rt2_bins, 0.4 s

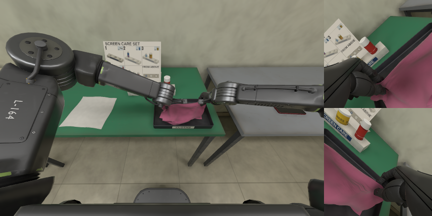R 514 -212 113, 2 0 -100, 100 0 2, 0, tips 13 48 101, 20 58 105, 6 58 104, -8 36 47, -18 35 43. L 514 -25 112, 3 -3 -100, -100 0 -3, 0, tips 13 -34 106, 23 -42 105, 2 -40 106, -8 -36 47, -18 -35 43. Base. Head 0 49. Camera 132 -1 535, 66 0 -75, 0 -100 0

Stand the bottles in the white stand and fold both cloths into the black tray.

0 160 128 104 128 128 128 255 128 128 128 128 128 128 128 128 128 128 128 128 128 128 128 159 128 105 128 127 128 255 128 128 128 128 128 128 128 128 128 128 128 128 128 128 128 128 128 128 128 128
